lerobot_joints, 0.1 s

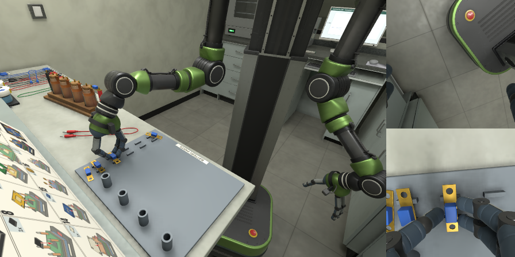R joints 33 -4 102 10 -60 165, 448 -441 887, 0 1 -100, -94 35 0, 14, tips 0 -16 146, 12 15 147, -12 15 147. L joints 46 -12 69 -1 -106 0, 167 315 674, -11 -10 -99, -69 -71 15, 126, tips 0 75 145, 12 -74 147, -12 -74 147. Torso joints 733. Base. Camera 832 -41 1337, -79 -25 -56, -34 94 6
{"right_j1.pos": 33.3, "right_j2.pos": -3.6, "right_j3.pos": 102.0, "right_j4.pos": 10.0, "right_j5.pos": -59.6, "right_j6.pos": 165.3, "right_grip.pos": 11, "right_thumb_x.pos": 0.0, "right_thumb_y.pos": -15.9, "right_thumb_z.pos": 146.0, "right_index_x.pos": 11.5, "right_index_y.pos": 15.0, "right_index_z.pos": 147.0, "right_middle_x.pos": -11.5, "right_middle_y.pos": 14.9, "right_middle_z.pos": 146.9, "left_j1.pos": 46.2, "left_j2.pos": -11.6, "left_j3.pos": 69.1, "left_j4.pos": -1.0, "left_j5.pos": -106.0, "left_j6.pos": -0.4, "left_grip.pos": 100, "left_thumb_x.pos": 0.0, "left_thumb_y.pos": 75.2, "left_thumb_z.pos": 145.4, "left_index_x.pos": 11.5, "left_index_y.pos": -74.1, "left_index_z.pos": 146.5, "left_middle_x.pos": -11.5, "left_middle_y.pos": -74.1, "left_middle_z.pos": 146.5, "t1.pos": 732.5, "forward.pos": 0.0, "left.pos": 0.0, "turn_left.pos": 0.0}

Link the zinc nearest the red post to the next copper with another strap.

{"right_j1.pos": 33.3, "right_j2.pos": -3.7, "right_j3.pos": 101.5, "right_j4.pos": 10.1, "right_j5.pos": -58.8, "right_j6.pos": 165.3, "right_grip.pos": 0, "right_thumb_x.pos": 0.0, "right_thumb_y.pos": -11.5, "right_thumb_z.pos": 146.0, "right_index_x.pos": 11.5, "right_index_y.pos": 8.9, "right_index_z.pos": 147.1, "right_middle_x.pos": -11.5, "right_middle_y.pos": 8.9, "right_middle_z.pos": 147.0, "left_j1.pos": 46.2, "left_j2.pos": -11.6, "left_j3.pos": 69.1, "left_j4.pos": -1.0, "left_j5.pos": -106.0, "left_j6.pos": -0.4, "left_grip.pos": 100, "left_thumb_x.pos": 0.0, "left_thumb_y.pos": 75.2, "left_thumb_z.pos": 145.4, "left_index_x.pos": 11.5, "left_index_y.pos": -74.1, "left_index_z.pos": 146.5, "left_middle_x.pos": -11.5, "left_middle_y.pos": -74.1, "left_middle_z.pos": 146.5, "t1.pos": 732.5, "forward.pos": 0.0, "left.pos": 0.0, "turn_left.pos": 0.0}
